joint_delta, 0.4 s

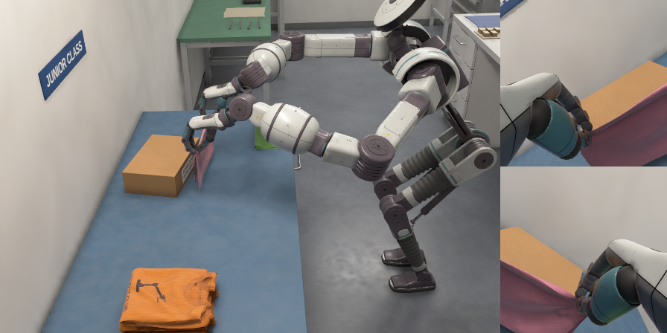R joints 128 3 -87 77 36 -85 82, 913 210 981, 32 -4 -95, 94 -12 32, 0, tips 22 53 151, 30 68 154, 6 67 153. L joints 103 59 -51 87 61 -55 18, 939 438 974, 32 -3 -95, -94 11 -32, 0, tips 23 -51 151, 31 -68 154, 6 -64 152. Torso joints 294. Base. Camera 682 2127 1892, 4 -86 -51, -100 -2 -4

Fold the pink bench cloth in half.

R497537510576513483498500t503519492i499486495m500497498 L478541508592464461589500t501481493i499515494m500502499 B500500500
